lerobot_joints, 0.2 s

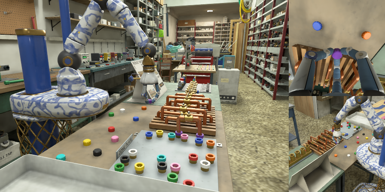R joints -28 26 -15 119 12 36 -70, 442 108 60, 0 0 -100, 25 97 1, 20, tips 0 -18 146, 16 10 146, -16 9 146. Torso joints 591. Base. Camera 734 -857 338, -30 92 -24, 95 31 -1
{"j1.pos": -28.4, "j2.pos": 26.4, "j3.pos": -15.0, "j4.pos": 118.9, "j5.pos": 11.7, "j6.pos": 35.8, "j7.pos": -70.0, "grip.pos": 14, "thumb_x.pos": 0.0, "thumb_y.pos": -18.0, "thumb_z.pos": 145.8, "index_x.pos": 16.0, "index_y.pos": 9.6, "index_z.pos": 146.0, "middle_x.pos": -15.6, "middle_y.pos": 9.0, "middle_z.pos": 145.7, "t1.pos": 591.3, "forward.pos": 0.0, "left.pos": 0.0, "turn_left.pos": 0.0}

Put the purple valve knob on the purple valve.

{"j1.pos": -23.5, "j2.pos": 26.1, "j3.pos": -16.0, "j4.pos": 112.5, "j5.pos": 10.5, "j6.pos": 42.5, "j7.pos": -74.2, "grip.pos": 4, "thumb_x.pos": 0.0, "thumb_y.pos": -4.2, "thumb_z.pos": 139.4, "index_x.pos": -1.1, "index_y.pos": -1.2, "index_z.pos": 136.0, "middle_x.pos": 1.8, "middle_y.pos": -0.7, "middle_z.pos": 136.2, "t1.pos": 591.3, "forward.pos": -0.1, "left.pos": 0.0, "turn_left.pos": 0.0}
